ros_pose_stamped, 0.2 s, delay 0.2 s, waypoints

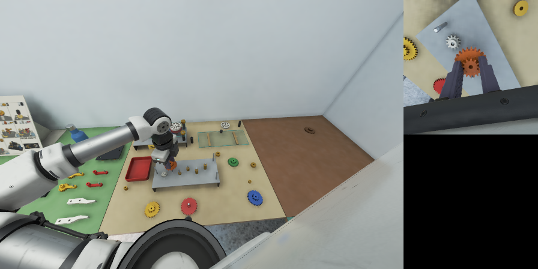R 582 -52 111, 0 0 -100, 76 -65 1, 25. Base. Camera 243 -35 590, 64 -31 -71, -43 -90 0
pose: {position: {x: 0.5817, y: -0.0520, z: 0.1114}, orientation: {x: 0.909, y: 0.417, z: 0.001, w: 0.002}}
gripper: {position: 0.0254}
base: {forward: 0.0000, left: 0.0000, turn_left: 0.000}

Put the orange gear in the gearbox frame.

pose: {position: {x: 0.5821, y: -0.0511, z: 0.1104}, orientation: {x: 0.909, y: 0.416, z: 0.000, w: 0.002}}
gripper: {position: 0.0002}
base: {forward: 0.0001, left: -0.0001, turn_left: 0.000}
